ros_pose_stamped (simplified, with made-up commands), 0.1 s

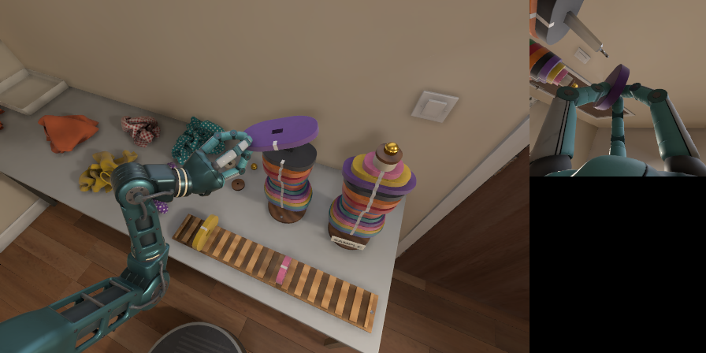R 598 -176 1273, 85 -53 10, 7 29 95, 12, tips 0 -21 151, 10 6 149, -9 5 148. Base. Camera 246 -358 1692, 53 22 -82, 30 -95 -6
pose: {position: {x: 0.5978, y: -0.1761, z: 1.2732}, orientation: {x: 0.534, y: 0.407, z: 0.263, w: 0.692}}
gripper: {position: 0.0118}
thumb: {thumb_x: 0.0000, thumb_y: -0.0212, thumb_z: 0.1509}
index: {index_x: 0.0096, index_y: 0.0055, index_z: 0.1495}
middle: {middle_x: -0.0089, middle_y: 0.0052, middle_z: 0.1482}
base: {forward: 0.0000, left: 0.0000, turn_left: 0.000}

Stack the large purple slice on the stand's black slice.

pose: {position: {x: 0.6365, y: -0.1748, z: 1.2794}, orientation: {x: 0.587, y: 0.347, z: 0.268, w: 0.681}}
gripper: {position: 0.0000}
thumb: {thumb_x: 0.0000, thumb_y: -0.0074, thumb_z: 0.1443}
index: {index_x: 0.0015, index_y: -0.0045, index_z: 0.1426}
middle: {middle_x: -0.0030, middle_y: -0.0018, middle_z: 0.1435}
